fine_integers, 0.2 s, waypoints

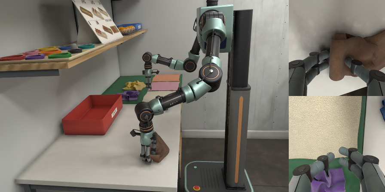R 485 -240 104, 0 0 -100, 1 100 0, 8, tips 0 -13 145, 12 12 147, -12 11 146. L 370 566 20, -4 -13 -99, -31 -94 14, 30, tips 0 24 146, 12 -23 146, -12 -23 146. Base. Camera 207 1479 630, 17 -93 -32, -98 -16 -7
48465,-24033,10423,174,31406,-25,763,0,-1302,14548,1152,1199,14704,-1152,1143,14635,37016,56620,2019,29672,-4695,-339,3018,0,2421,14566,1152,-2295,14646,-1151,-2318,14634,0,0,0

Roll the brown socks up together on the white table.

48478,-24028,10422,173,31405,-7,754,0,-1374,14627,1151,1237,14637,-1151,1105,14609,36981,56428,1981,29467,-4666,-341,2125,0,1959,14559,1151,-1848,14648,-1151,-1971,14635,3,-1,0
